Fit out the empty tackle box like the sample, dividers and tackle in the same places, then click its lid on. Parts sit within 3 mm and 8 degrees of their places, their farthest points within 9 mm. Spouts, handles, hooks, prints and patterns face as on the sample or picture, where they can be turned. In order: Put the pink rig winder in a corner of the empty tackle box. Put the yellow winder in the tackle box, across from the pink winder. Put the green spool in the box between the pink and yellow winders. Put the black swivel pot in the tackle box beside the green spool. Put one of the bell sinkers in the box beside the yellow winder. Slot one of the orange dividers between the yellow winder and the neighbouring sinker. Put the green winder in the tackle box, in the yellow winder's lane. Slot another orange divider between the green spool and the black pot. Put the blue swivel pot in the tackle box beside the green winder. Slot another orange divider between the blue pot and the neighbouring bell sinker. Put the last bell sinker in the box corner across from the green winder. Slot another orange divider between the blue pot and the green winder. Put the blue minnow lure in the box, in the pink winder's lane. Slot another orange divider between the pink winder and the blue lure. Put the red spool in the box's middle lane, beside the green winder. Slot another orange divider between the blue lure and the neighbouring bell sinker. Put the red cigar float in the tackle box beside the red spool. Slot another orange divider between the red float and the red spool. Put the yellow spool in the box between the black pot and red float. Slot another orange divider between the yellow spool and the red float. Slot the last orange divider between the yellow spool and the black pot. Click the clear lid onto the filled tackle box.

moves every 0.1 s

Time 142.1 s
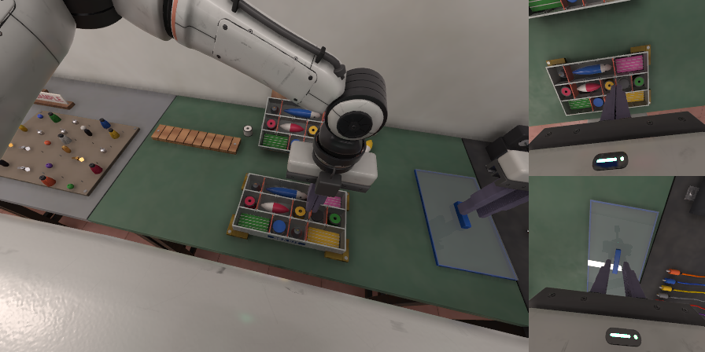C556 R613611304500600500598500480028e630528232 L522607305500600500597500477000e454511320

L500514500
L500517500
L500521500
L500522500
L500516499
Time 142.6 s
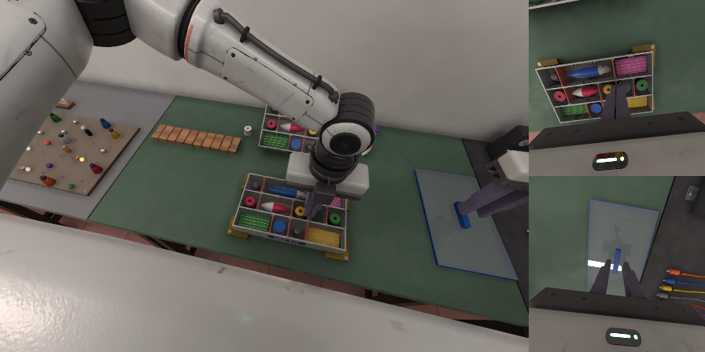C556 R613611304500600500598500480028e630528232 L522614305500600500597500477001e455515321

hold
L500504499
L500501499
L500500499
L500500499500501500514
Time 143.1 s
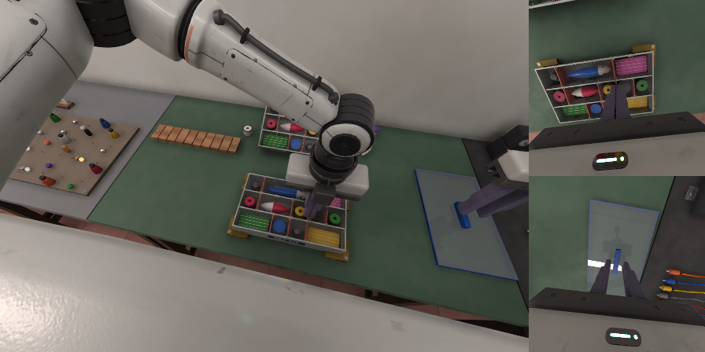C556 R613611304500600500598500480028e629528232 L522614305500600500597500477000e455516320

R500500500
hold
L500500500500500500500
hold
hold
L500491500
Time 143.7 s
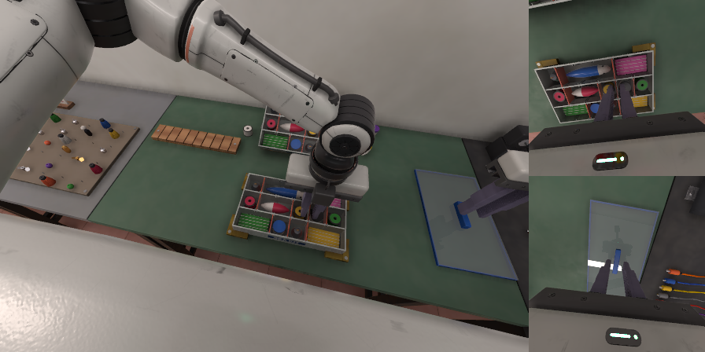C556 R613611304500600500598500480028e629528232 L522614305500600500597500477015e455516320

L499483501e496488498
L495476505e490485498
L490473511500500500540e483485499
L480475522500500500540
L471480531500500500540
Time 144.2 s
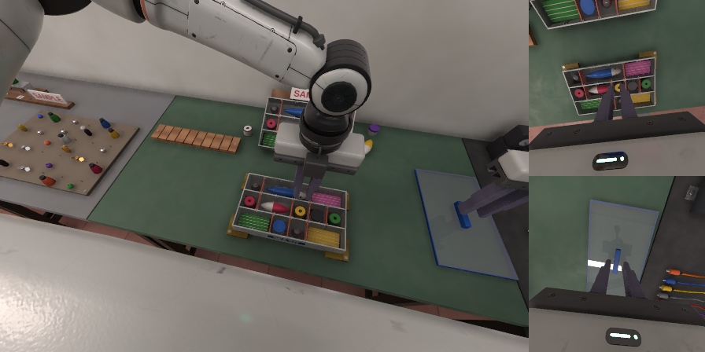C556 R613611304500600500598500480028e629528232 L515600312500600500597500477025e447508320

L466487535500500500540
L465494537500500501540
L465498538500500501536e467501499
L464500537
L464500537
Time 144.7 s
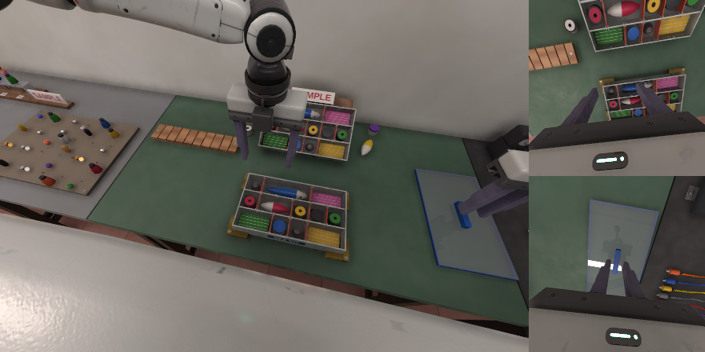C556 R613611304500600500598500480028e629528232 L496598333500600500597500477091e426509321

L464500538
L464500538
L465500537e480504496
L468501534e486503497
L473501529
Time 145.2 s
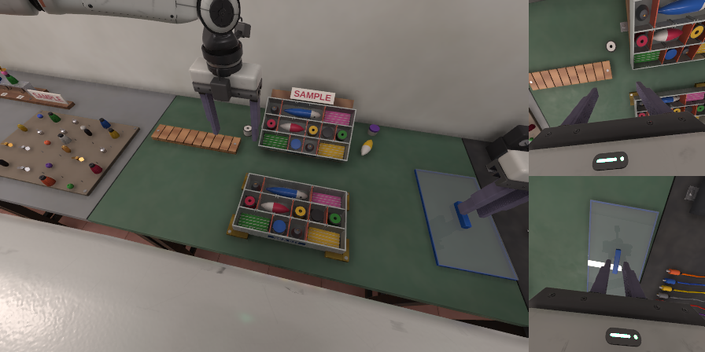C556 R613611304500600500598500480028e630528232 L477598353500600500597500477091e413513319

L481505520
L490508512
L496507505
L499504502
hold
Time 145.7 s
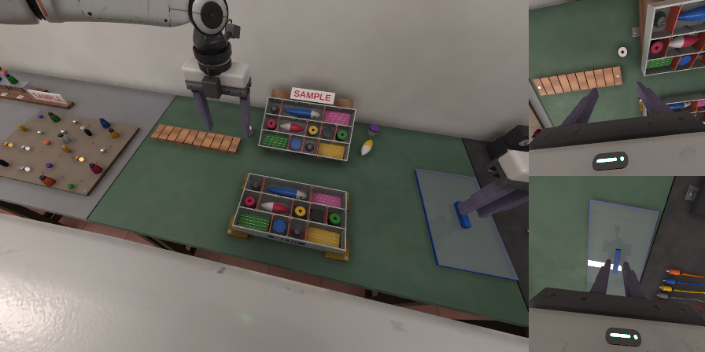C556 R613611304500600500598500480028e629528232 L473601358500600500597500477091e411515319

hold
hold
R500504501
R499509502501500500500
R499513501
R500514500
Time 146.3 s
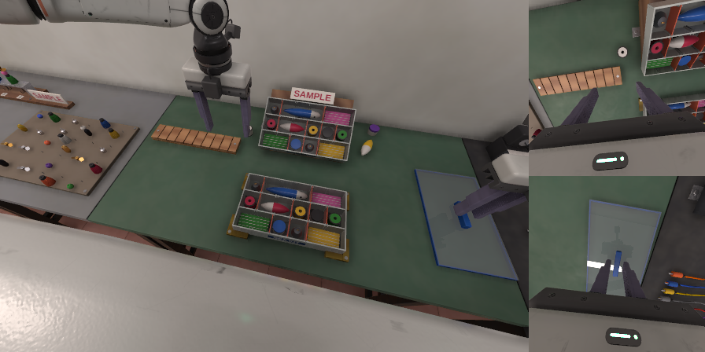C556 R613615304500600500598500480028e629529233 L473601358500600500597500477091e411515319

R500511500
R500507500
hold
R500501500
R500500500500500500472
hold
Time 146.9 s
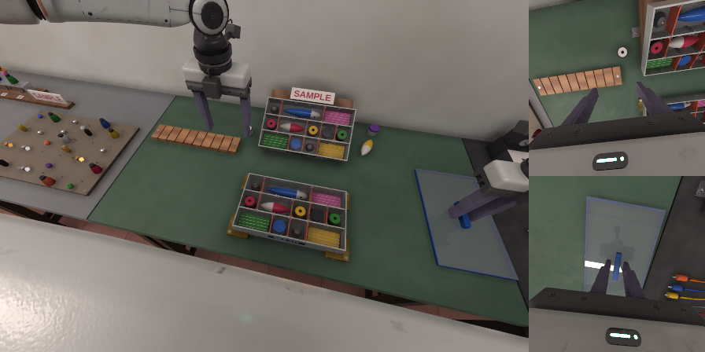C556 R613618304500600500598500480028e629530234 L473601358500600500597500477091e411515319

hold
hold
R500500500
hold
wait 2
R500494500
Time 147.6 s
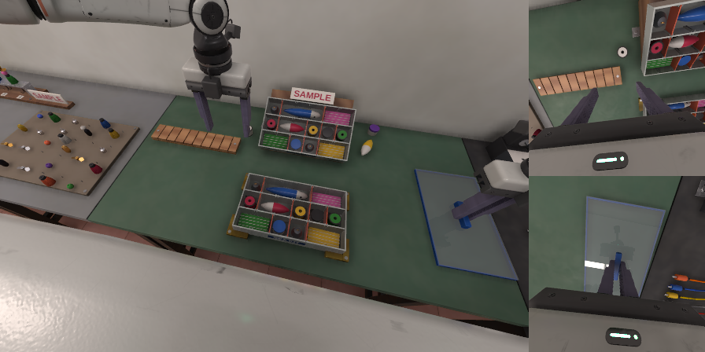C556 R613618304500600500598500480012e629530233 L473601358500600500597500477091e411515319

R499487500
R494480500500503500500
R486475500500508499500
R471475501500514499500e498491507
R456480501499520500500e496490516
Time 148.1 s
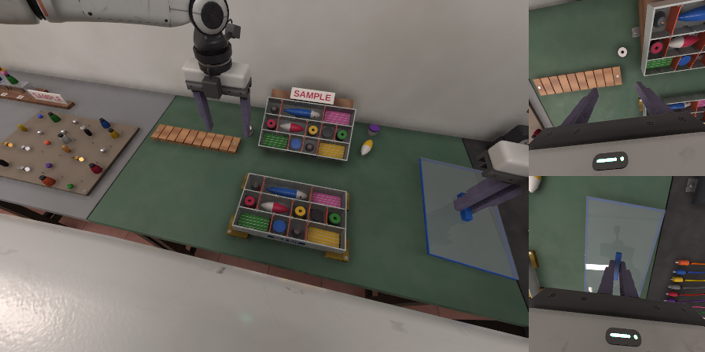C556 R603606305501600501593499464012e629527234 L473601358500600500597500477091e411515319

R449487501499523501500e494490522
R446493501500524501500e493491524
R445497501500525501500e490493529
R445499502500525501500e486493534
R445500502500525501500e483493536
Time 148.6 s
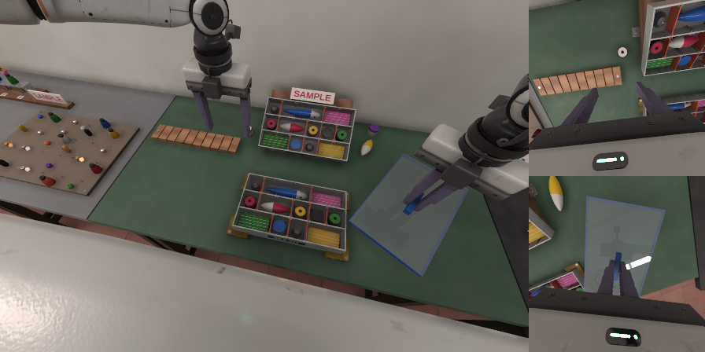C556 R573604306501600500567499426012e624522250 L473601358500600500597500477091e411515319

R445499501500526500500e480493537
R446499501500526500500e476494538
R446500501501525501500e474495536
R445500501501525501500e470495536
R445500501500525501500e465496536
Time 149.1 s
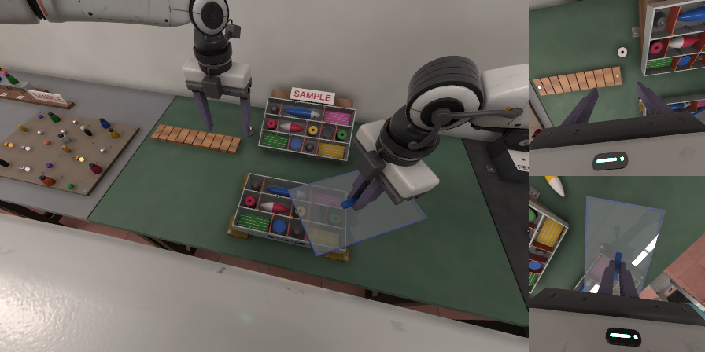C556 R542604306501600500524500403012e609519271 L473601358500600500597500477091e411515319

R446500502500525501500e461497534
R446499502500525501500e458497531
R450499501500523501500
R457501501501520500500
R470505501501514500500
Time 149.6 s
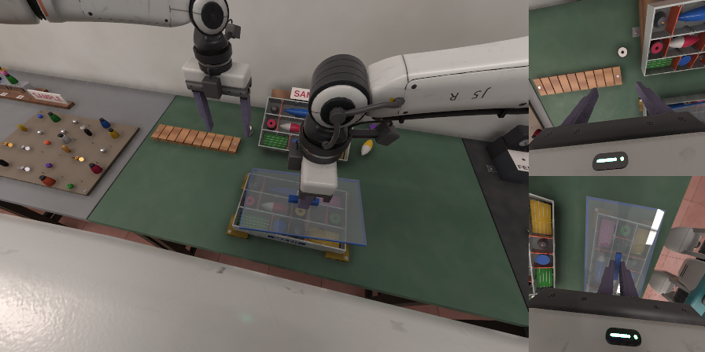C556 R515604307501600500482500402012e587517288 L473601358500600500597500477091e411515319

R483508501500508501500
R493506500500504501500
R498503500
hold
hold
R501500500
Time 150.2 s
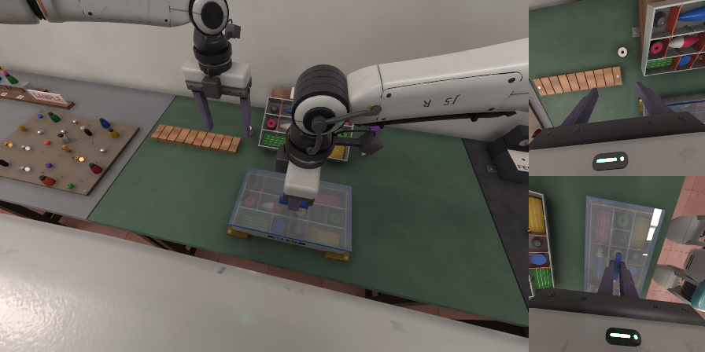C556 R512607307500600500477500403012e583519290 L473601358500600500597500477091e411515319

hold
hold
R500502500
R500505500
R500506500
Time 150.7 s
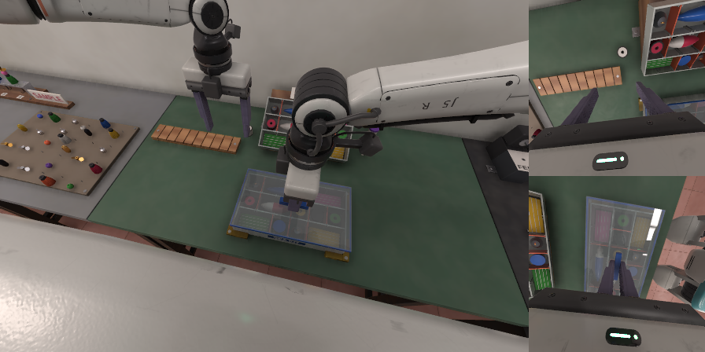C556 R513608307500600500477500403012e583520290 L473601358500600500597500477091e411515319

R500506500
R501506500
R501506500
R501507500
R500509500
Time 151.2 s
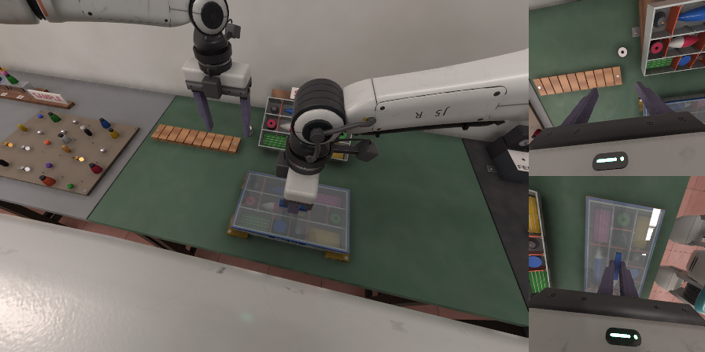C556 R513611308500600500477500403012e583522291 L473601358500600500597500477091e411515319

R500512500
R500514500
R501515500
hold
hold
R501508500
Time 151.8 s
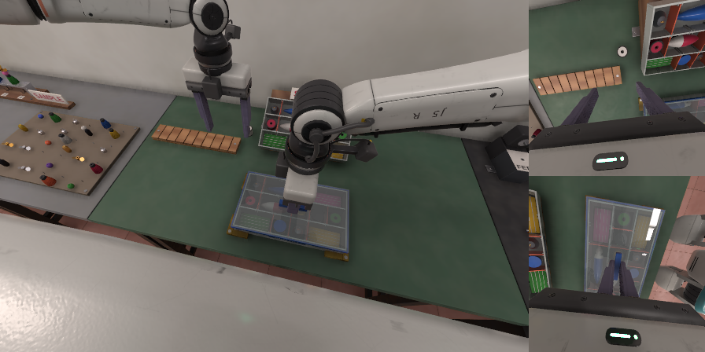C556 R513611308500600500477500403012e582522291 L473601358500600500597500477091e411515319

R500503500
R500499500
R500497500
R500496500
hold
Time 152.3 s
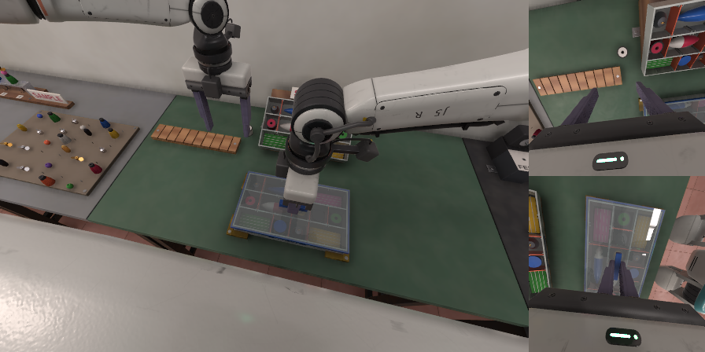C556 R513611307500600500477500403012e582522291 L473601358500600500597500477091e411515319

R500496500
hold
hold
hold
R500500500
R500501500
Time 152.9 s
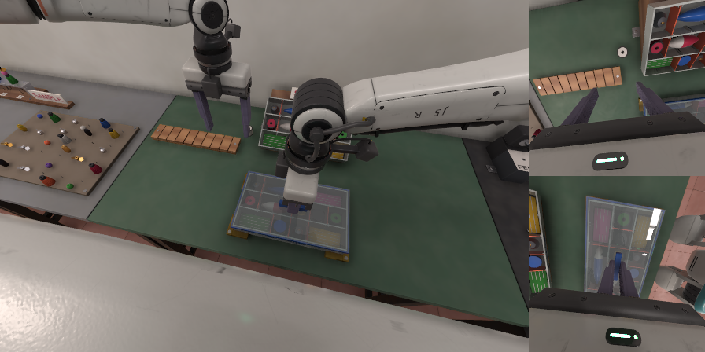C556 R513611307500600500477500403012e582522291 L473601358500600500597500477091e411515319

R500501500
R500501499500500500522
hold
hold
hold
hold
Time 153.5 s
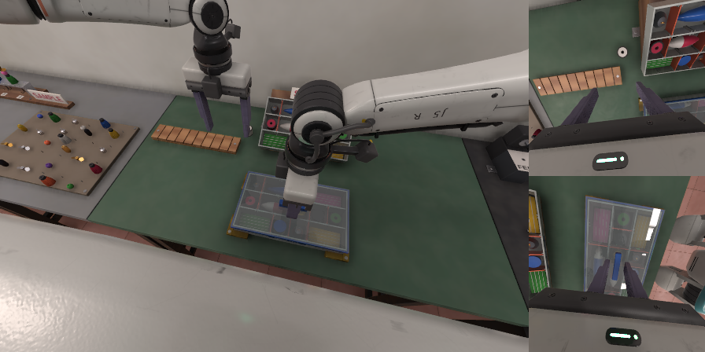C556 R513611307500600500477500403034e582522291 L473601358500600500597500477091e411515319

hold
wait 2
R501495500
R501490500500500500540
R500483500500500500540
R501476500500500500540e502484496
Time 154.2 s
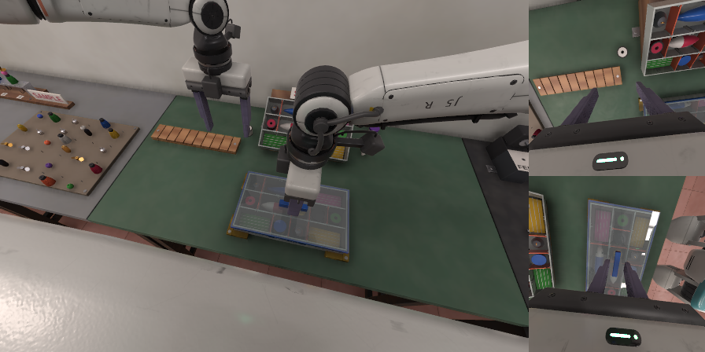C556 R513607307500600500477500403034e583520290 L473601358500600500597500477091e411515319

R504465500500500500540
R510457500500500500540
R521457499500500500540
R533462498500500500519
R542472497
